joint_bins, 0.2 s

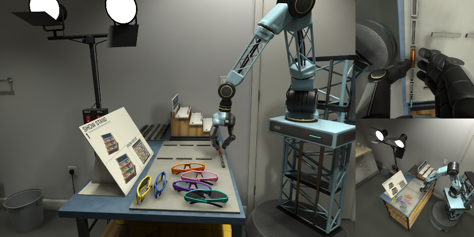R joints -24 23 -44 135 32 26 -10, 510 -136 66, 8 -6 -99, 81 -58 10, 11, tips 0 -19 176, 30 16 178, 0 16 178, -30 17 178. Torso joints 443. Base. Camera 1227 709 452, -47 -85 -22, -87 49 -3

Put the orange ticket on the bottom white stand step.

130 129 130 128 130 127 127 20 128 128 128 128 128 128 128 128 128 128 128 128 128 128 128 128
